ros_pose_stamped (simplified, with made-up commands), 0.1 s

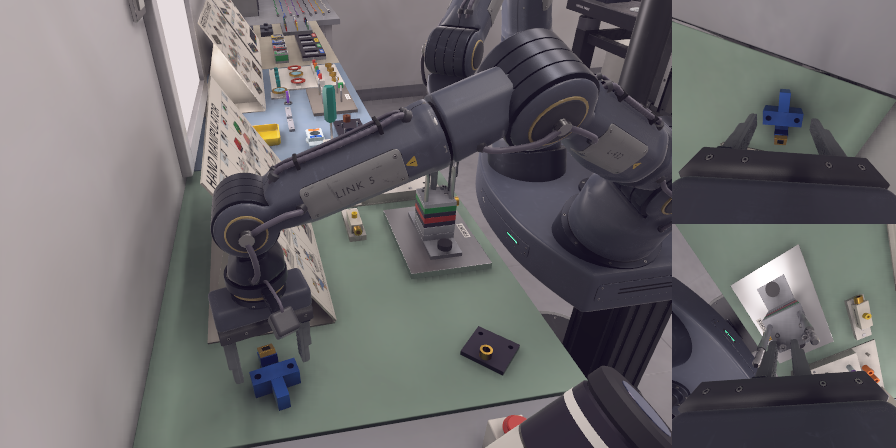R 311 30 892, -1 -1 -100, 93 -36 -1, 19. L 629 319 828, 0 0 -100, 97 23 0, 76. Base. Camera 587 753 1323, -10 -82 -56, -99 14 -4
right_pose: {position: {x: 0.3115, y: 0.0298, z: 0.8919}, orientation: {x: 0.824, y: 0.566, z: -0.007, w: 0.001}}
right_gripper: {position: 0.0185}
left_pose: {position: {x: 0.6291, y: 0.3189, z: 0.8285}, orientation: {x: -0.622, y: -0.783, z: -0.001, w: 0.001}}
left_gripper: {position: 0.0764}
base: {forward: 0.0000, left: 0.0000, turn_left: 0.000}

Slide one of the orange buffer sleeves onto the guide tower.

right_pose: {position: {x: 0.3115, y: 0.0304, z: 0.8973}, orientation: {x: 0.824, y: 0.567, z: -0.007, w: 0.002}}
left_pose: {position: {x: 0.6291, y: 0.3190, z: 0.8285}, orientation: {x: -0.622, y: -0.783, z: -0.001, w: 0.001}}
